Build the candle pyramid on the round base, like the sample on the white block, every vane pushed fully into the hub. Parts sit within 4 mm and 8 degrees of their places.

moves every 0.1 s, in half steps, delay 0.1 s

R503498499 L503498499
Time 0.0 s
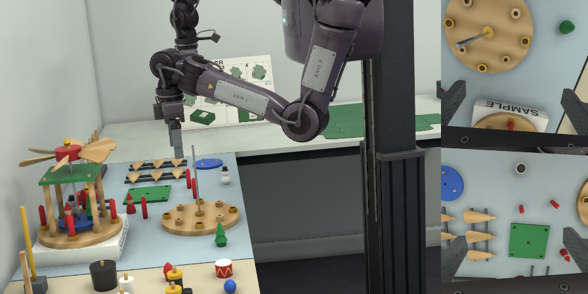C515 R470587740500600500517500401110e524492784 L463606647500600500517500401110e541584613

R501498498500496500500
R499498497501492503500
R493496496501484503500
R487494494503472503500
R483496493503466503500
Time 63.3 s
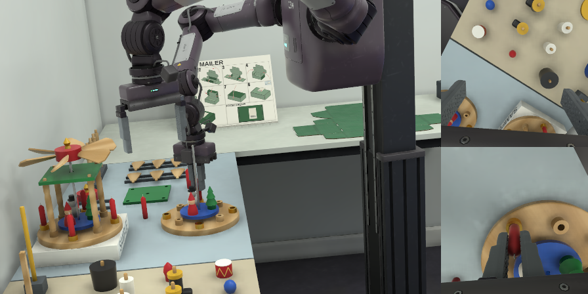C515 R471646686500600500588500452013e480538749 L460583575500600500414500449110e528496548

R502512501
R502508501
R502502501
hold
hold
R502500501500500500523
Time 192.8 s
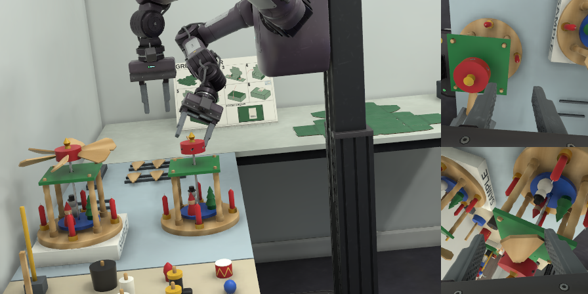C515 R468611689470567432586550511058e471555812 L453582657500600500400500497040e508499611

R474500496500468500500
R473498493500466500500e489470501
R473498491500464500500
R475498488500464500500
R477498486500466500500
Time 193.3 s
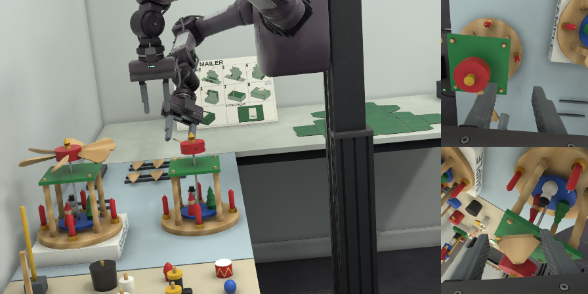C515 R460612686494567426578550538058e468548811 L453582658500600500400500497040e508499611

R478496484498466499500
R478498484500466500500
R480498483500464500500
R483498482500464500500
R483498480500466500500
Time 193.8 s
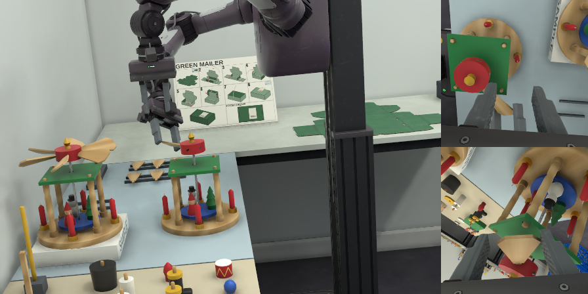C515 R453611681519567428560550562058e464543800 L453582658500600500400500497040e508499611

R484498478500468500500
R488498479500468500500
R491498482500472500500
R492498485499478502500
R495498488499482502500
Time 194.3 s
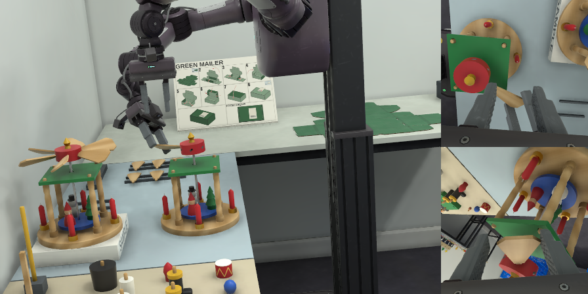C515 R449611675539567436541550577058e461538783 L453582657500600500400500497040e508499611

R498498493500488500500
R499498496498492499500
hold
R501498503
hold
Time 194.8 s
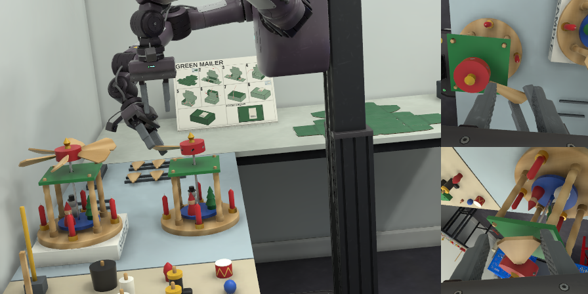C515 R449611673543566439535550579058e462537778 L453582658500600500400500497040e508499611

hold
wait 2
R503498503
R504500506
hold
hold
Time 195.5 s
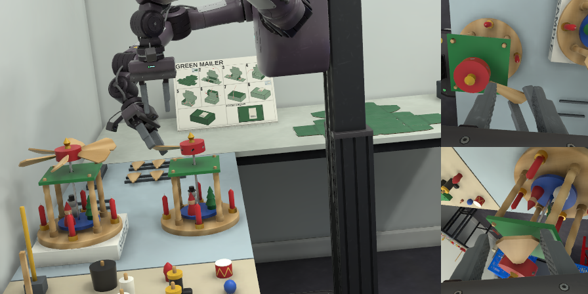C515 R449611674543566439535550579058e461537778 L453582658500600500400500497040e508499611

R501498503
hold
R496498507
R485498514
R474498521502500501500
R466498529503504499500
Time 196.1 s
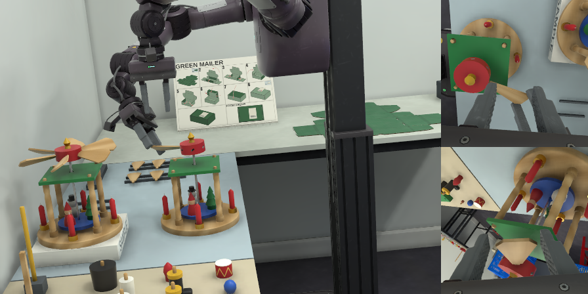C515 R445612676543567439535550579058e461537778 L453582658500600500400500497040e508499611

R456502545506510496500
R449510568510518495500
R454516584513524494500
R468524595513528492500
R483530599512526489500e505504569
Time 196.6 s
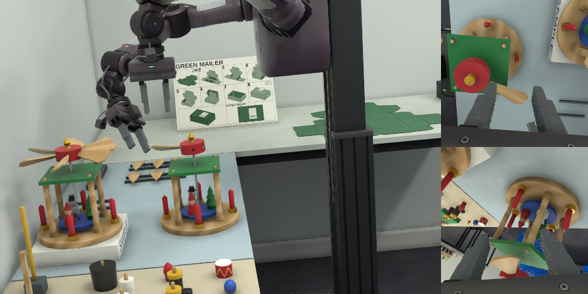C515 R433615695536570438552540575058e461537790 L453582658500600500400500497040e508499611

R491532600512526489500
R495532599511526491500
R499534601509526492500
R501534601509528492500
R501532601507528490500
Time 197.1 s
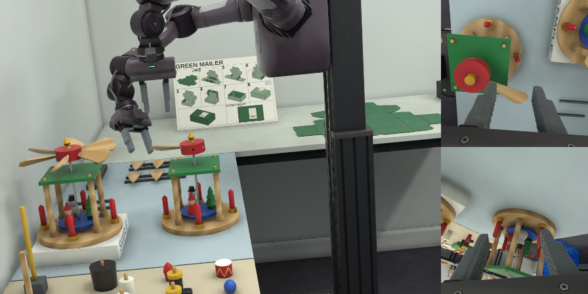C515 R431625723525573437574527562058e467539813 L453582658500600500400500497040e509499611

R504532600507528490500
R504532600507528490500
R504532600505528491500
R502532599505528491500e537506550
R504532600504528489500e533504542
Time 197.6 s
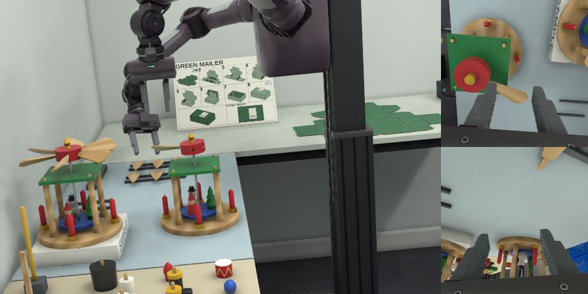C515 R431634751515575436590516540058e478542831 L453582658500600500400500497040e509499611

R504532600504528489500
R504534600504528487500
R504532598504528487500
R503528587504524489500
R503522570503522490500
